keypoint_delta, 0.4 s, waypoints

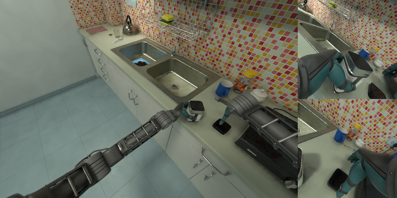R 412 544 364, 0 100 -1, 75 0 66, 96, tips 15 -11 123, 21 105 125, 4 104 126, -13 105 122. L 257 586 422, 91 42 -4, -4 0 -100, 69, tips 15 -5 124, 21 -89 125, 4 -89 125, -12 -89 121. Camera 639, 0 75 67, 100 0 0

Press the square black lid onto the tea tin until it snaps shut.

R509535496494499507507499492t500500500i500500500m500500500r500499500 L500500499501500516498500488t500482499i500509500m500504499r500502500
